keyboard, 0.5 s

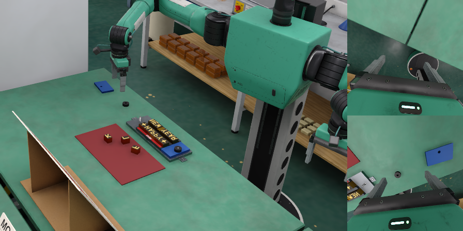R -141 961 1807, 0 100 0, -37 0 93, 108. L 521 821 1126, 0 100 0, -78 0 62, 110. Base. Camera 1055, 5 52 85, 100 -9 0

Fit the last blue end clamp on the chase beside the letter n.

R> a66 f45 w94 q6
